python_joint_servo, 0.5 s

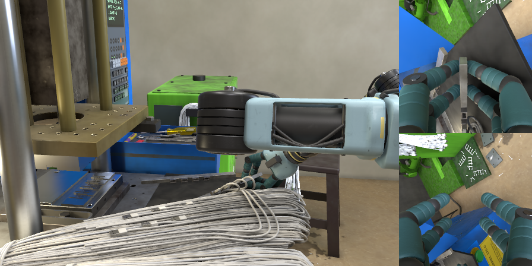R joints 118 56 -121 137 52 -62 -97, 477 -148 71, 66 12 -74, -73 -13 -67, 38, tips 19 -27 132, 19 27 131, -19 27 131, -19 -27 131. L joints 91 44 -107 131 32 -87 101, 489 145 20, 73 14 -67, -67 -5 -74, 2, tips 19 6 129, 19 -12 131, -19 -12 131, -19 7 130. Torso joints 478. Camera -119 763 376, 77 -58 -27, -60 -80 0
right.servo_j([2.068, 0.983, -2.112, 2.388, 0.910, -1.080, -1.701])
right.gripper.move(0.038)
right.move_thumb(0.019, -0.027, 0.132)
right.move_index(0.019, 0.027, 0.131)
right.move_middle(-0.019, 0.027, 0.131)
right.move_ring(-0.019, -0.027, 0.131)
left.servo_j([1.587, 0.775, -1.876, 2.284, 0.551, -1.524, 1.765])
left.gripper.move(0.002)
left.move_thumb(0.019, 0.006, 0.129)
left.move_index(0.019, -0.012, 0.131)
left.move_middle(-0.019, -0.012, 0.131)
left.move_ring(-0.019, 0.007, 0.130)
torso.move(0.478)

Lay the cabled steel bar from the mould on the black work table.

left.servo_j([1.581, 0.790, -1.867, 2.264, 0.547, -1.483, 1.761])
left.gripper.move(0.000)
left.move_thumb(0.019, -0.011, 0.120)
left.move_index(0.019, 0.025, 0.103)
left.move_middle(-0.019, 0.025, 0.104)
left.move_ring(-0.019, -0.030, 0.100)
